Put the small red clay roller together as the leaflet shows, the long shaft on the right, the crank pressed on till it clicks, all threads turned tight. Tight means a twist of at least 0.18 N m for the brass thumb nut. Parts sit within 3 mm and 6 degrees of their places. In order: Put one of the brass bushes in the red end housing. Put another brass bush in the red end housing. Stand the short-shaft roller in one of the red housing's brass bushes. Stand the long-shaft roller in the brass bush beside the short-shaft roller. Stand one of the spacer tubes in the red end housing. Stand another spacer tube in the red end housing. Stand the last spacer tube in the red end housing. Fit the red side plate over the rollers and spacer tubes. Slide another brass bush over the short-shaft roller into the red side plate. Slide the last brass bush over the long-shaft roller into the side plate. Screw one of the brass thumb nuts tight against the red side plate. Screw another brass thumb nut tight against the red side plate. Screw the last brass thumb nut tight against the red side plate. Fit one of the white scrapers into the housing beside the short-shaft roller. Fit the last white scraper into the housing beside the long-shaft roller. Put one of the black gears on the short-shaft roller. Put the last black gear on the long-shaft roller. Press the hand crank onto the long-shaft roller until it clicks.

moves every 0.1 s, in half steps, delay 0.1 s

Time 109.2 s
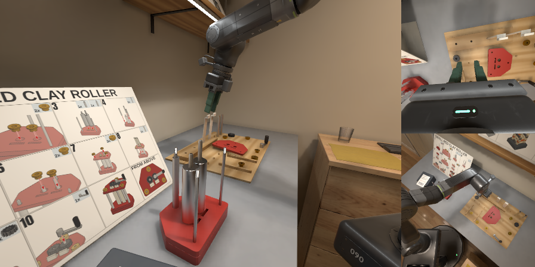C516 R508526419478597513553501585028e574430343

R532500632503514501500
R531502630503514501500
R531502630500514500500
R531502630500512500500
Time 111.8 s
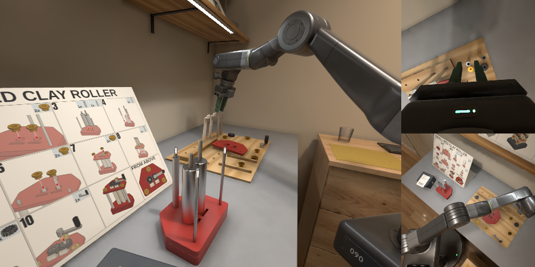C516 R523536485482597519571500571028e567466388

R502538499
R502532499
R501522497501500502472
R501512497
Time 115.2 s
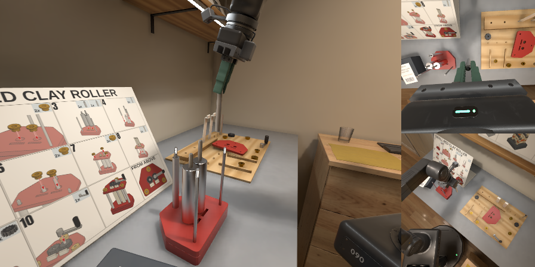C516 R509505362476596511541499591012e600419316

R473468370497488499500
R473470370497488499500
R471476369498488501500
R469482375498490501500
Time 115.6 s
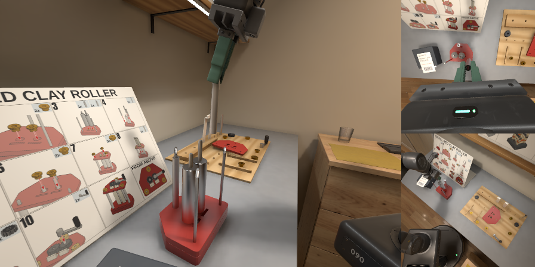C516 R504499334475596509533499594012e605418312

R470494392498492501500
R477510416500492500500
R485524446
R492532474498498501500
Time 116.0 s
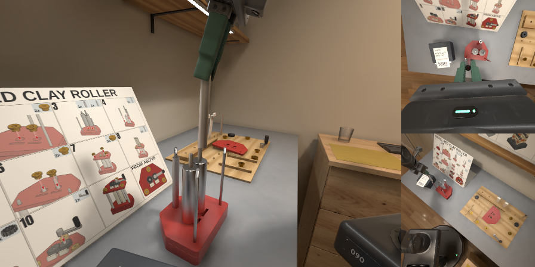C516 R499499313475596508527499596012e603418310

R496528493
R499518498
R500508500
hold
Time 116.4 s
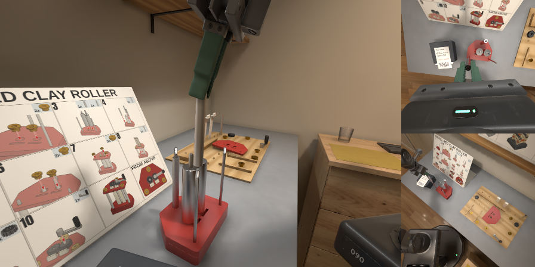C516 R498505311474596507527500596012e601419309

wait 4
R501500502
hold
hold
hold
R503500501
R503502501499498498500
R501506502
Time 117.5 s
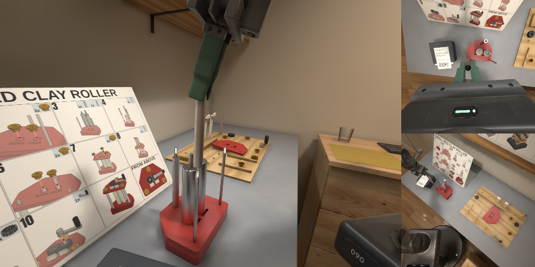C516 R498505312474596507527500596012e600419309

R500510500
R502512499
R502512499
hold
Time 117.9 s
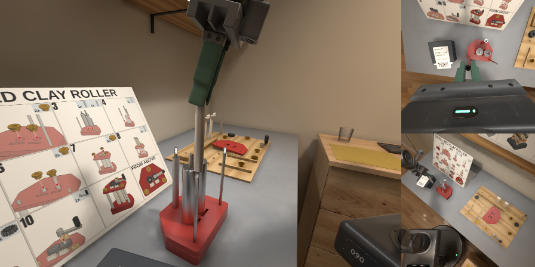C516 R498507312475597506526500597012e599419309

hold
hold
R502510499
R502522499
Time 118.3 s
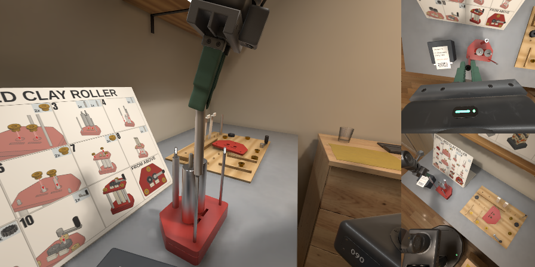C516 R498508312475597506526500597012e599419309

R500540500
R501556502
R503566501
R502566499
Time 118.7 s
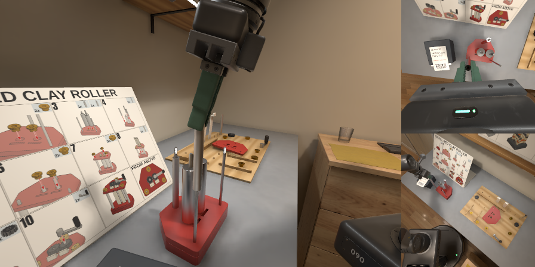C516 R498516312475597506526500597012e595419308

R502566499
R503566501
R503560501
R502550499
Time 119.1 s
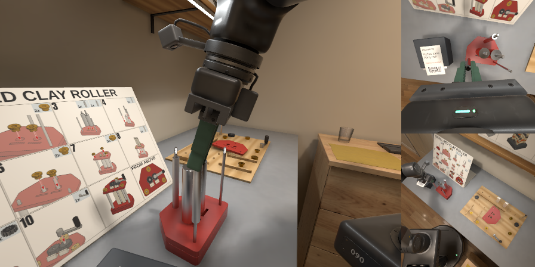C516 R498531312475597507526500597012e588421306

R502536499
R502522499500500500510
R501510502
hold
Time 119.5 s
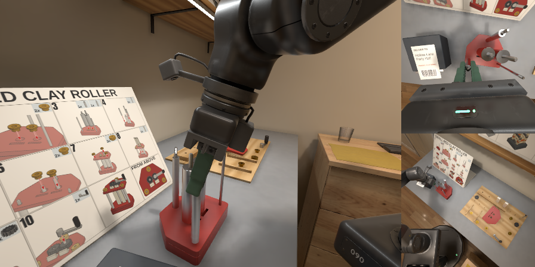C516 R498540312475597506526500597012e582423305

hold
hold
R502500499
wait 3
R503486501
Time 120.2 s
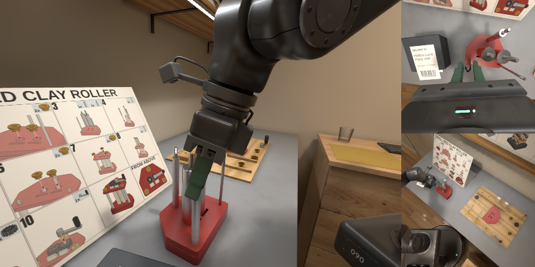C516 R498540312475597506526500597022e582423305

R503472501
R505456501
R509450504500502500500
R511452512500504500500
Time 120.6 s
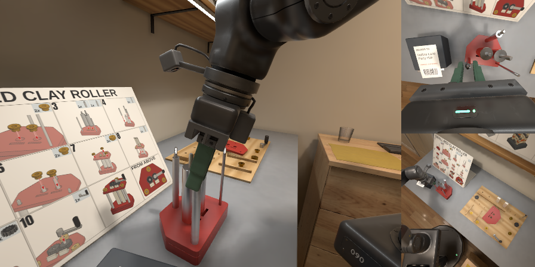C516 R498535312475597507526500597022e586422306

R516462523500504500500
R524472546500506500500
R531478570500508500500
R534484596500510500500
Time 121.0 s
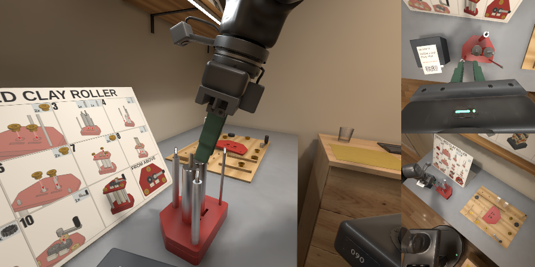C516 R501527317475597507529500596022e593420309

R537490615500514500500
R535496625502514499500
R531500630502514499506
R525502631502516499500
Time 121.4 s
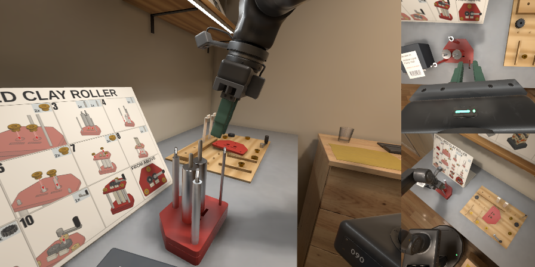C516 R509524341476597509537501593022e598419313

R523504632503516501500
R522504630503514501500
R521504631502514499500
R522504633502516499500
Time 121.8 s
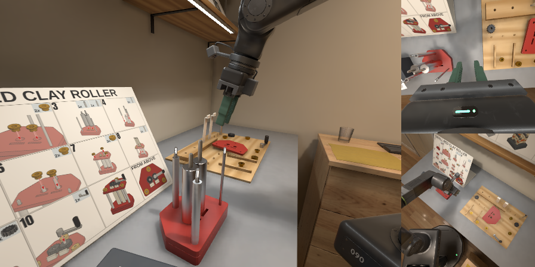C516 R514525369476596512547501588028e594420319

R522504633502516499500
R521502631502514499500
R519502632502514499500
R519502632503516501500
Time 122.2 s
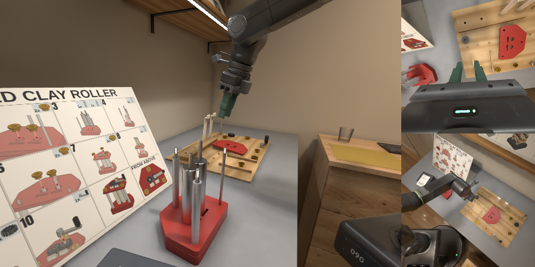C516 R518526397478597514556501583028e586423331

R519502632502516499500
R518502631502514499500
R516502632502514499500
R517500629503514501500
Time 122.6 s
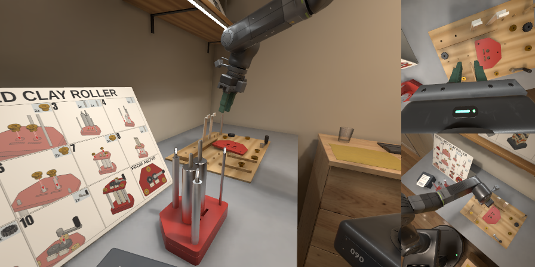C516 R522526426480597516565500576028e579429346

R517500629501516502500
R517500629501516502500
R516502632502514499500
R515502630502514499500
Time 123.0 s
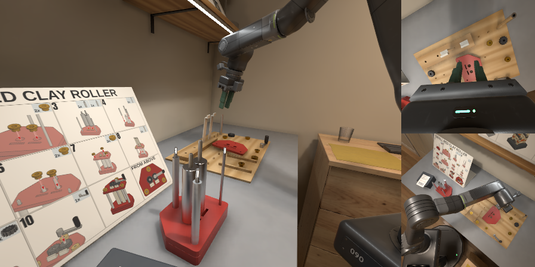C516 R525527454482597518573501568028e574440364

R514502628503514501500
R514506624503514501500
R512514613501512502500
R507528584500508500500
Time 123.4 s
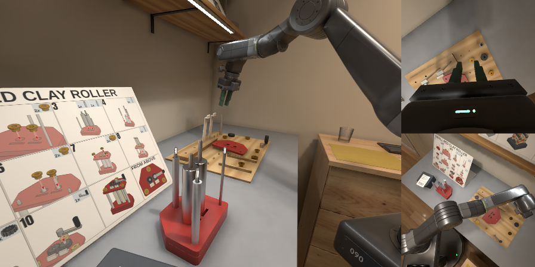C516 R528528482484597520580500560028e570459384

R502536552502506499500
R500530523
R501520506
R501508497501500502500
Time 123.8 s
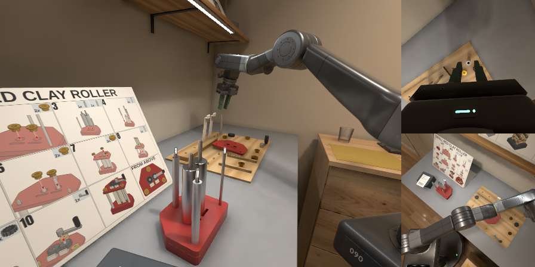C516 R528535496486597521582500557028e567475395

hold
hold
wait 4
R501498495
hold
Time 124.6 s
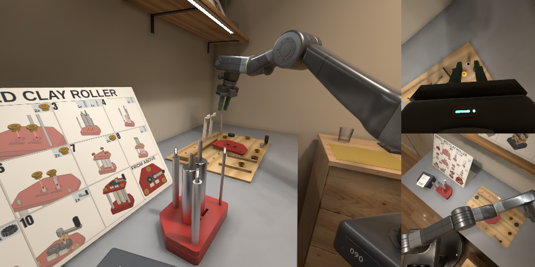C516 R528536496485597521583500557028e567475395

R501496497
hold
R501502497
R502510499
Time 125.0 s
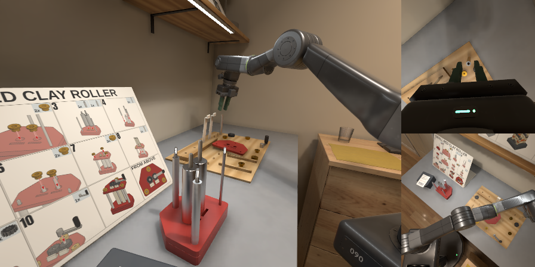C516 R528536495485597521582500557028e567474395

R500520500
R500532500
R499538498
R501532497
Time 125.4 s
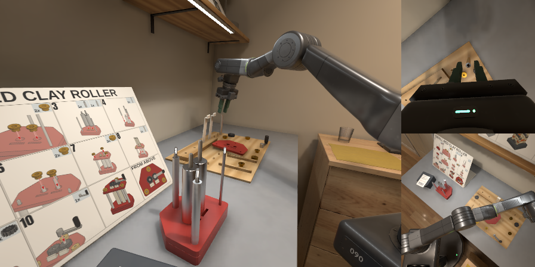C516 R528540496485597521583500557028e567476395

R501522497502500499472
R502512499
R501504497
hold
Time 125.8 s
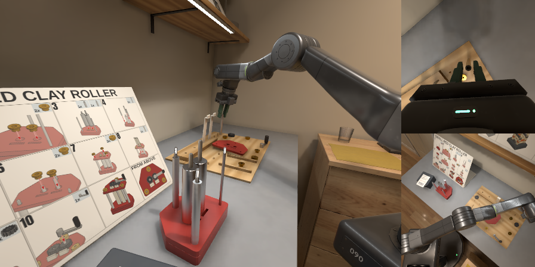C516 R528545496486597522582500557013e567476396

hold
hold
hold
R502488499
R502472496
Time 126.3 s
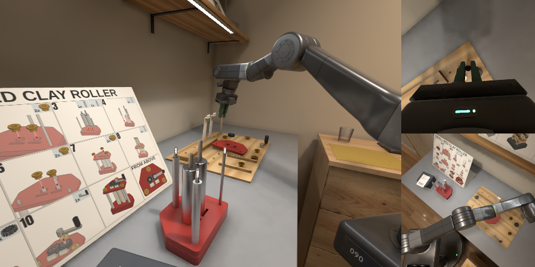C516 R528545496485596522583500557012e567476395

R501450495
R499436487500498500500
R498436460500494500500
R493444428500490500500
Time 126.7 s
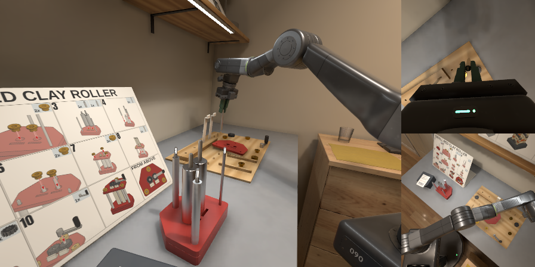C516 R528537495485597522582500557012e567473394

R489452398500488500500
R487460378498486501500
R485466370498484501500
R487468369499484498500
